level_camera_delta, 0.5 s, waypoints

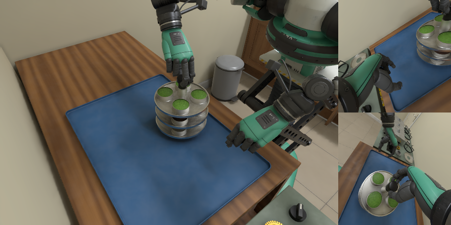R 37 384 549, 1 100 2, 32 1 -95, 28, tips 15 26 124, 24 69 125, 6 69 125, -10 41 59, -21 40 53. L 188 475 386, -10 97 23, 89 -1 45, 31, tips 15 -15 124, 15 -79 125, 6 -43 74, -9 -40 66, -21 -39 60. Camera 1410, -1 69 72, 100 1 0

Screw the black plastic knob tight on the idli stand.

R499499500500619502485t501515496i499492498m500493498r500501497l500501498 L500500500500500500501t500500500i500500500m500500500r500500500l500500500
